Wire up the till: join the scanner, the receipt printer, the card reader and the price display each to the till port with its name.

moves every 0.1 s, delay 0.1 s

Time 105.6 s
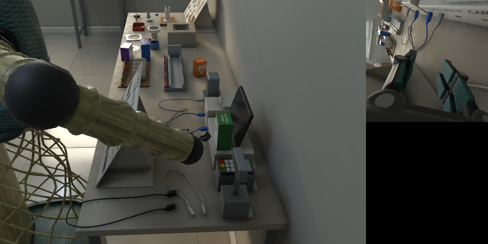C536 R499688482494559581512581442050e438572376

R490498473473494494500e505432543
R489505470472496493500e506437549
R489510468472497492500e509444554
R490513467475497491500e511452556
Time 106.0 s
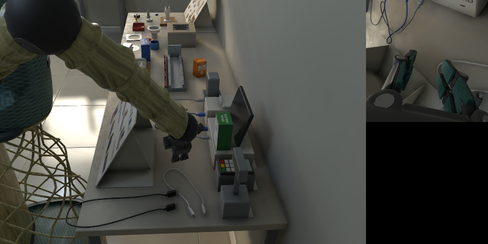C536 R494688470494585553523553418050e440545392

R490514468477498491500e515460561
R488516465479499490500e519466569
R486519460482500488500
R487518461486500488500
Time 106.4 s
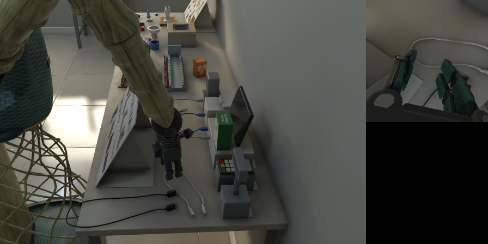C536 R489695455506597522530519406050e446528415

R489514469490500491500
R493509480494500494500
R497504491
hold
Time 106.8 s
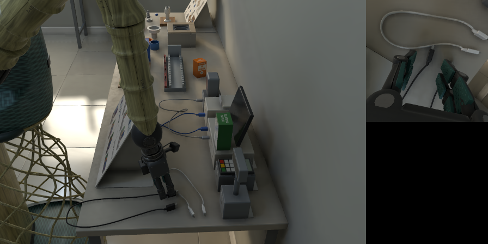C536 R484701442519598508531501405050e454525435

R500499500
hold
R501503501500497500500
R502510501500493500500
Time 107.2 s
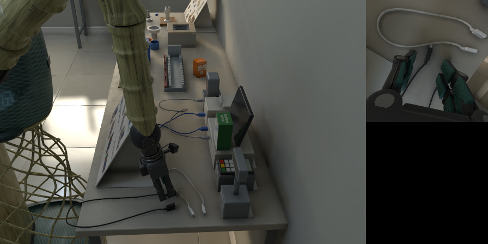C536 R484701442520598507531500405050e455525437

R502513500499492500500
R502512501499495500500
R501510502500498500500
R499509501
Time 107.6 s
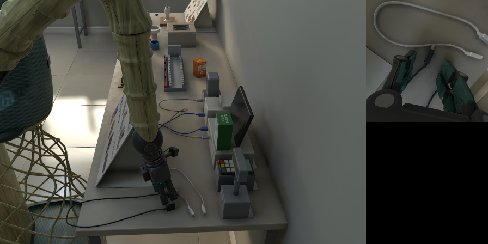C536 R485706442519598508540500408050e459530436

R499507500
hold
hold
R501502500500500500490
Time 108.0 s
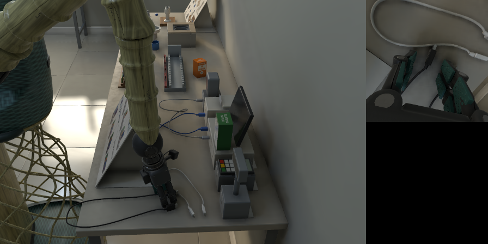C536 R485708442518598508540500408050e460532436

R501502501500500500490
R501502501500500499490
R501503501501500499467
hold
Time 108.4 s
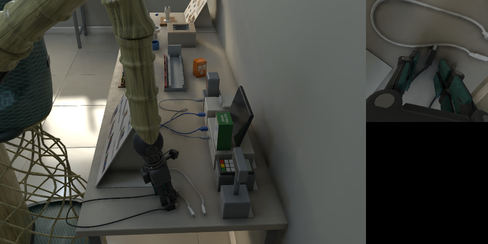C536 R485708442518598507540499409040e460532437

hold
hold
hold
R500502501500500500496
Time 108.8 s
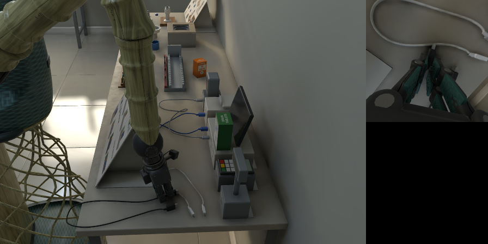C536 R485708442518598508540500408010e460532436

hold
hold
R500491500
R501479502500499499500
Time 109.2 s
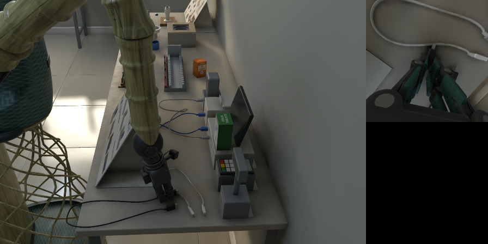C536 R485708442519598508540500409010e460532436

R505472509500492499500
R508471519499484498500
R512477531498476497500
R514484542498472497500
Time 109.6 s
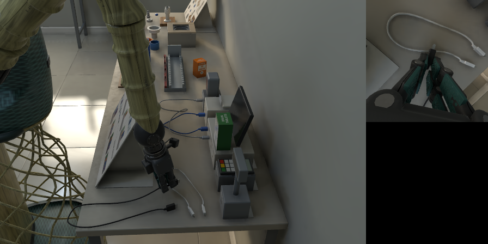C536 R487698446519598510551498414010e453523435

R510491553499478500500
R503496560499485504500
R497499563499488505500
R496500565500490505500
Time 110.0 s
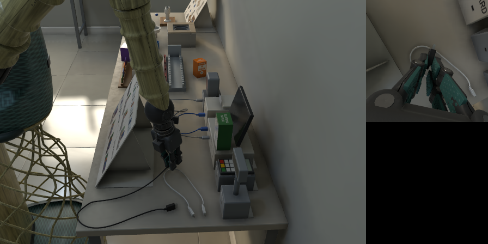C536 R491693464516598513575496434010e454521445

R496500565501493506500
R497499564502496508500
R497498564505501510500
R498496564508507512500e517528475
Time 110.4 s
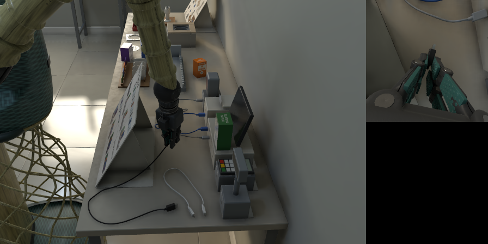C536 R490693496504599514583504445010e459523457

R499494562510510515500e519534467
R501490555511511516500
R507483533515514517500e510535448
R512475506518517517500e499531430
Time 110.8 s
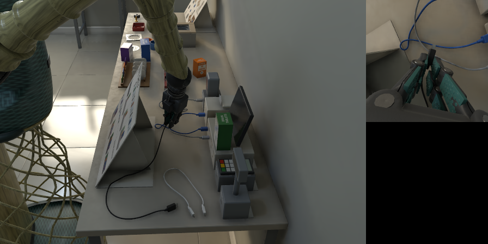C536 R490691523486596526573528437010e466535449

R515471481520519516500e488528419
R517472465520519515500e479525420
R516477464521519514500e475528424
R514483468523519511500e475533431
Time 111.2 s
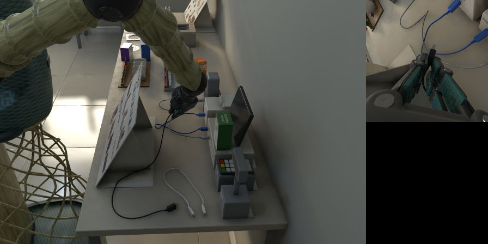C536 R496680518477580556545559434010e462546419

R511489472525519509500e474540433
R509493472526519507500e472547435
R508497472526519506500e471552441
R508499474526520506500e471552449
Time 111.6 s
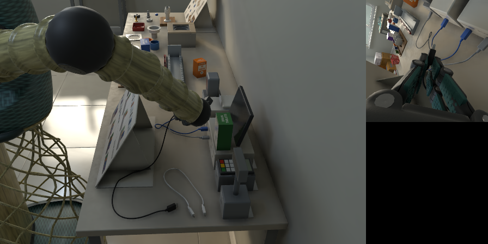C536 R501674506487552585520585451010e450562391

R508501478526520506500e473556456
R508504480525519506500e478553466
R509517481518514504500e492541484
R511531484509508502500
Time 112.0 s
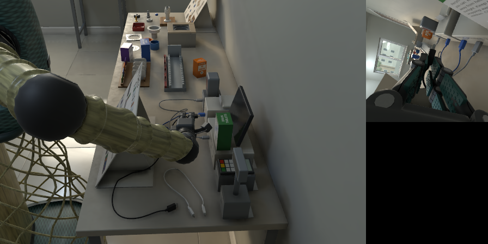C536 R504674497510517598503599483010e439583373

R511533491
R507527497
R503514500
R500505500
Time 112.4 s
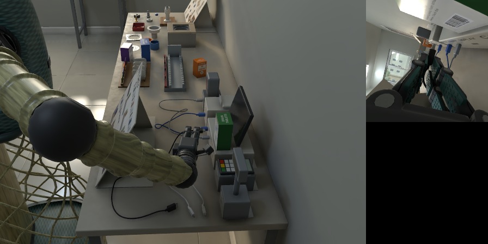C536 R508686492517509598500600491010e443593375

R499500501
hold
hold
R500500501
